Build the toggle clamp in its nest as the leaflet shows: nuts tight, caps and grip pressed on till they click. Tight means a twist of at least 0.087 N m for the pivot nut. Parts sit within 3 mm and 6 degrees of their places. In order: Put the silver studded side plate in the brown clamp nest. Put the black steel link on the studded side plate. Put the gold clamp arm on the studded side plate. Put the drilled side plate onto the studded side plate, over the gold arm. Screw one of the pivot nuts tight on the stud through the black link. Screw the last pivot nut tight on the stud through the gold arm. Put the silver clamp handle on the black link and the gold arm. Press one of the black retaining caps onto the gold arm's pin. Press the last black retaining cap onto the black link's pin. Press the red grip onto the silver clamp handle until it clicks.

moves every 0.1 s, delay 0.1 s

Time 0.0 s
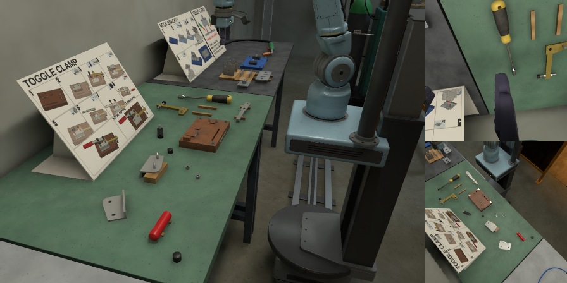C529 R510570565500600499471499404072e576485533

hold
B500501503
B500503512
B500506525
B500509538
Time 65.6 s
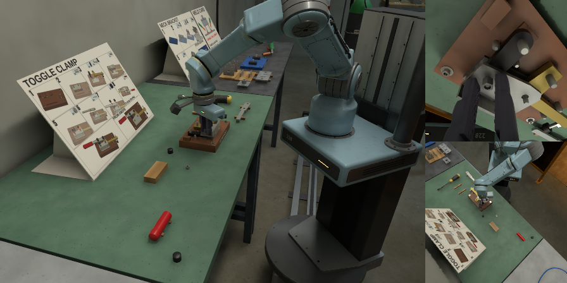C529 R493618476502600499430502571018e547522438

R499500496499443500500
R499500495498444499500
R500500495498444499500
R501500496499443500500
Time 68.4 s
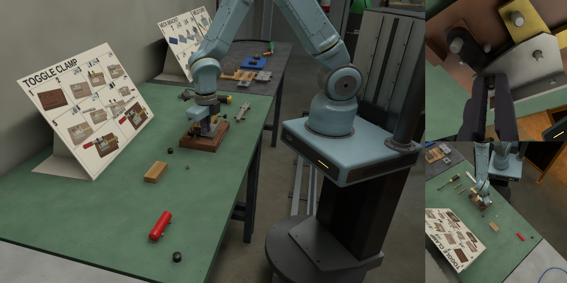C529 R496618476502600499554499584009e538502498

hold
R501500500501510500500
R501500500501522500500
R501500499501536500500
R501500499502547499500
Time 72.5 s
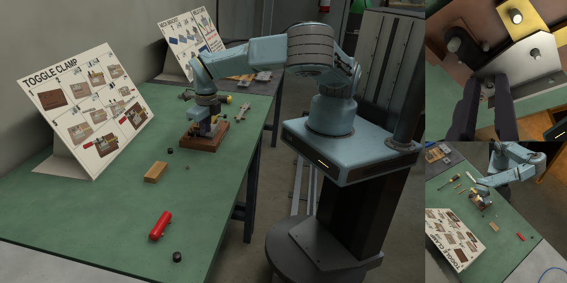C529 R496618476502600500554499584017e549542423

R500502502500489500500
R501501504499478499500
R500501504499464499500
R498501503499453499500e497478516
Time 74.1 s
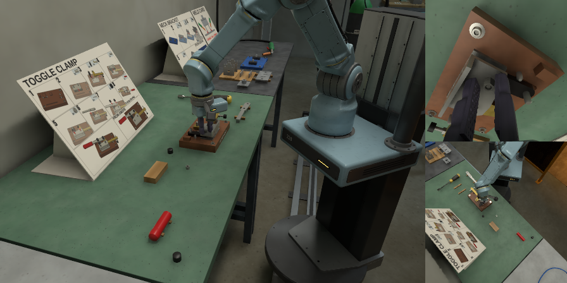C529 R493618474502600499418502443018e546510455

R504501497499444500500
R505501498499444499500
R505501499498444499500
R505500500498443500500
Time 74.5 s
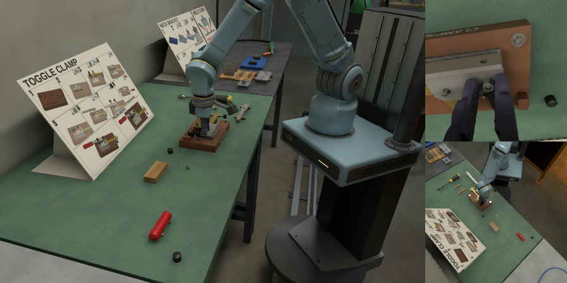C529 R494618473502600500489500401018e544505465

R505500501498443500500
R504500502499444500500
R503500503499444500500e498496519
R503500503498444500500
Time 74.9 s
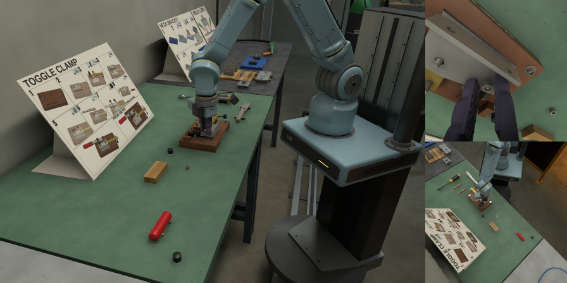C529 R497618473503600500568498426018e543502476

R502500504498444500500
R501500505498444500500
R500500505498444500500
R499500505498444500500
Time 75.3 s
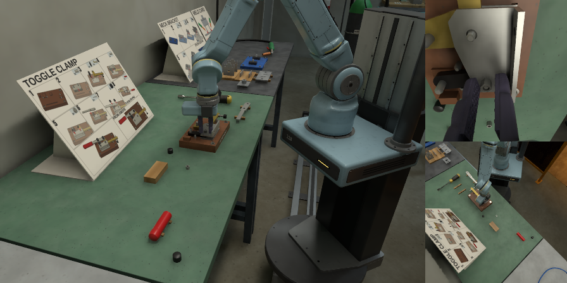C529 R497618475503600500600497503018e542501486

R498500504498445500500
R498500503498449501500e496502517
R497501501499460501500
R497501499499472500482
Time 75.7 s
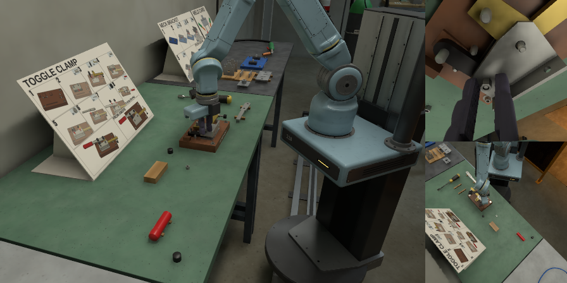C529 R497618477502600500569499573018e540501495

R497501499499486499500
R499501500500496500500
hold
R501501500
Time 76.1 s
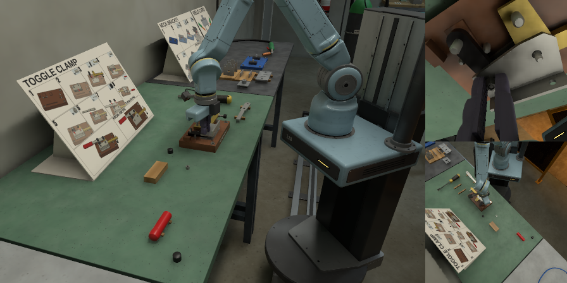C529 R495618476502600500554499584009e538502497

hold
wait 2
R501501500500510499500
R501500499501523499500
R502500499501538499500
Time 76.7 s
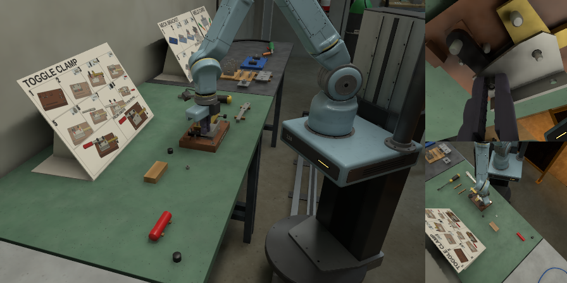C529 R495618476502600499558499581009e538502497

R502500498502549500500
R501501498502555499500
R501501498502558499500
R501501498502558499500
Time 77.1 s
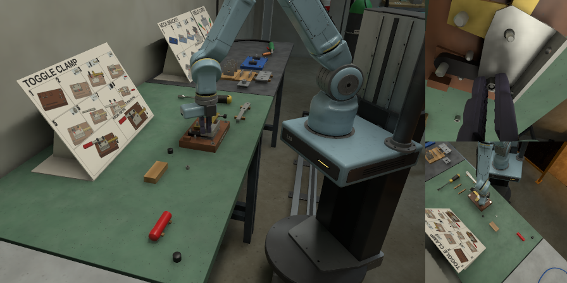C529 R496618475502600499596499527009e540501490

R500501498502559499500
R500501498502559499500e504503473
R499501498502558499500
R499501498502558499500
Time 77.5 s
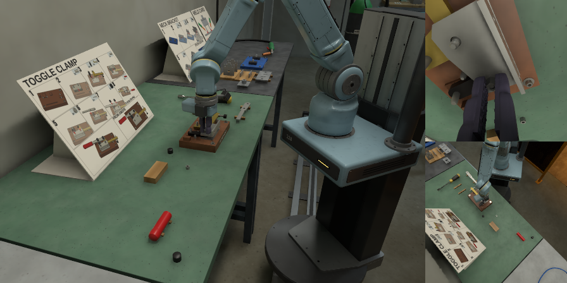C529 R496618475501600499582498442009e542502480

R498502499501558499500
R498502499501558499500
R498502500501558499500
R498502500502559499500e503510472
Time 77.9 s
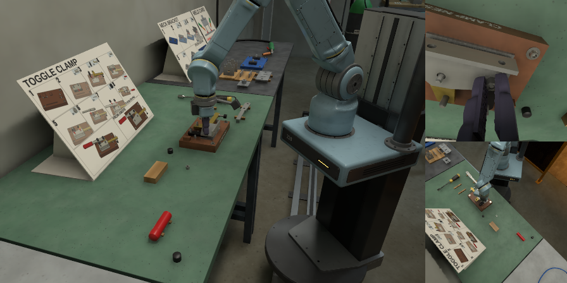C529 R495618474502600499509499400009e544504470

R499502501502558499500
R499502501502558499500
R499502502502559499500
R500503502502558499500e502517470
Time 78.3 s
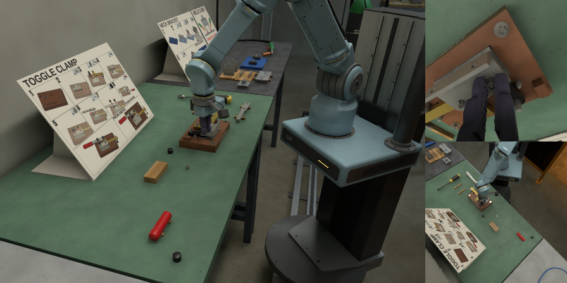C529 R494618474502600499428501430009e546508459

R500503502502559499500
R501503502502558499500
R502503502502558500500
R502503502501558500500
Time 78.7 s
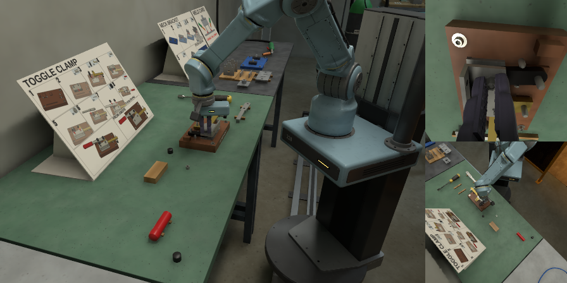C529 R494618475502600500401502511009e547515447

R503503502501558499500
R503503502501556499500
R503503501502553499500e501529473
R503503501501542499500
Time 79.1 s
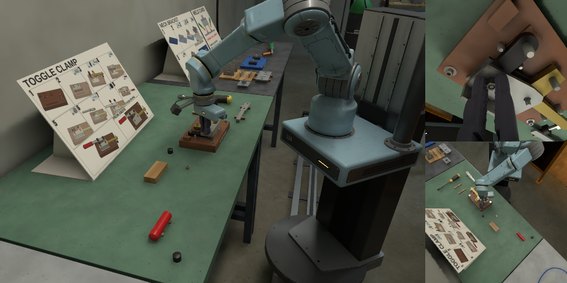C529 R494618476502600499444502583009e548524436

R503503500501531499500
R503503500501526500500
R503503500501525500500
R503503500500523499500
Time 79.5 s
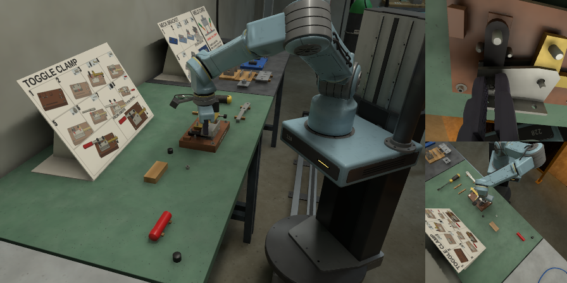C529 R494618476501600500498500600009e549534428

R503503500500521499500
R503503500501519499500
R503503499501519499500
R503503499501517499500
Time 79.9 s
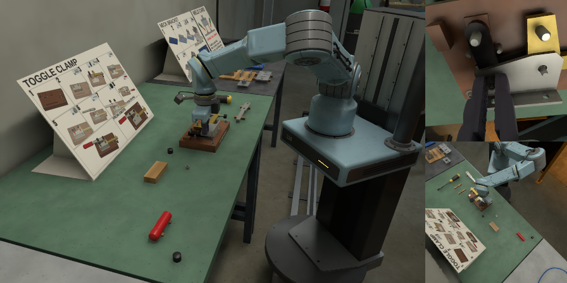C529 R495618476502600499526500597009e549537426

R502503499501516499500
R502503499501514499500
R502503499500512499500
R502503500500507499500
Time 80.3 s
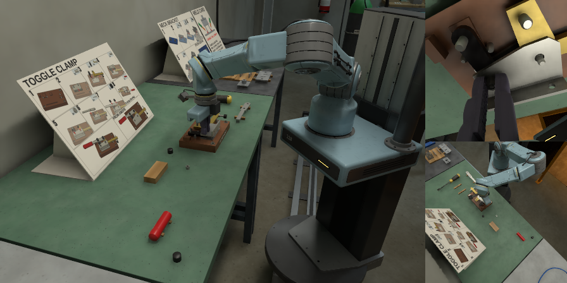C529 R495618476501600499549500587009e549541423

hold
hold
R502502499501504499500
R502502499501509499500
